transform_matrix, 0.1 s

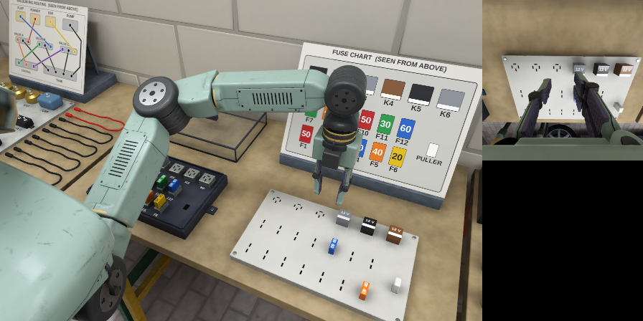R 651 -293 98, -1 0 -100, 2 -100 0, 40. Base. Camera 80 -411 675, 65 39 -65, 47 -88 -5
matrix: 1.000 0.021 -0.010 0.651 0.021 -1.000 0.002 -0.293 -0.010 -0.002 -1.000 0.098; gripper: 0.040
base: 0.000 0.000 0.000

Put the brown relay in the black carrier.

matrix: 1.000 0.020 -0.004 0.656 0.020 -1.000 -0.005 -0.349 -0.004 0.005 -1.000 0.098
